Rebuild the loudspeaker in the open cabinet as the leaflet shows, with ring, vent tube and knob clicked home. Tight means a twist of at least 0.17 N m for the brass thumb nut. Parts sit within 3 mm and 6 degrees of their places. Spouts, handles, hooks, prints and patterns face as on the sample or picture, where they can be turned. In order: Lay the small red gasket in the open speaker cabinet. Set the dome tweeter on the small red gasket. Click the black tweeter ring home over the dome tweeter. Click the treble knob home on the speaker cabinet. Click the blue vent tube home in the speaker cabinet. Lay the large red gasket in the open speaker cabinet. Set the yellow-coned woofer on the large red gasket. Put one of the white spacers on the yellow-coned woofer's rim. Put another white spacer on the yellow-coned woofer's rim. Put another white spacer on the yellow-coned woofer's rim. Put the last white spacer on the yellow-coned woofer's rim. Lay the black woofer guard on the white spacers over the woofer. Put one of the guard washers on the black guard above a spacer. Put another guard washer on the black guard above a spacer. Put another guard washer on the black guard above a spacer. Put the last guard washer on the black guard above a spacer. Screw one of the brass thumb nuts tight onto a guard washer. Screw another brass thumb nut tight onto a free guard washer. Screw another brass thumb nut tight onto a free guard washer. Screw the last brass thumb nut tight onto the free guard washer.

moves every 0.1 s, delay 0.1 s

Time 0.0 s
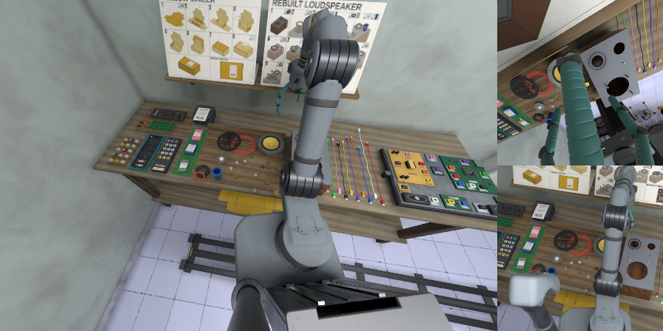C559 R552628398500600501600500510128e545551340

hold
B501504497
B504514489
B508528478
B510542467
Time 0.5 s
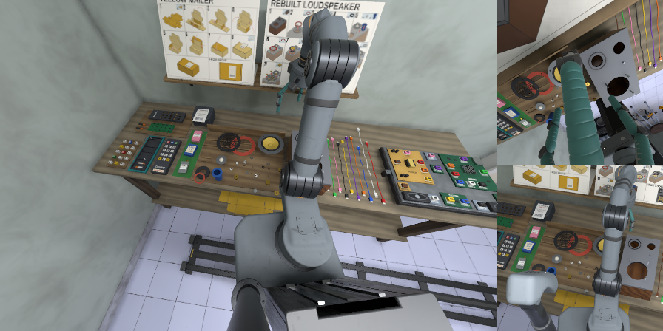C559 R552628398499600501600501510128e544551340

B512552460
B513558455
B510558454
B507556456
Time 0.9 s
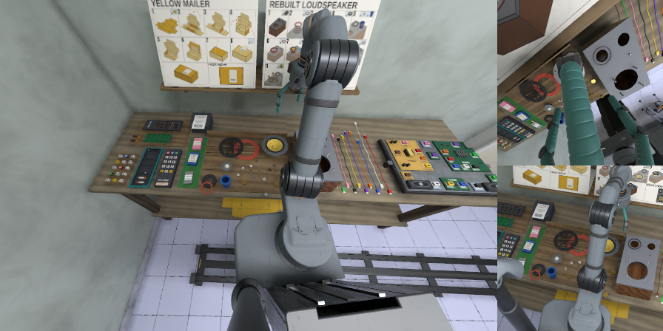C559 R552629398500600501600500510128e545551339

B505549461
B503540468
B501527478
B500513489
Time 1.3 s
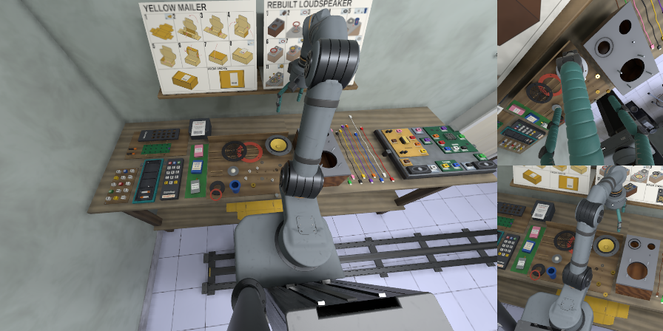C559 R552628398500600501600500510128e546551340

hold
hold
hold
hold
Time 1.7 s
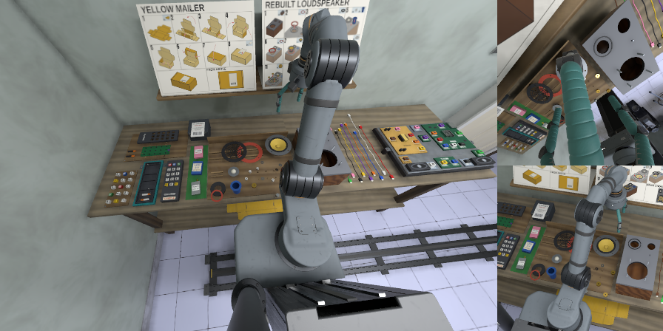C559 R552629398500600501600500510128e545551340

hold
hold
hold
hold
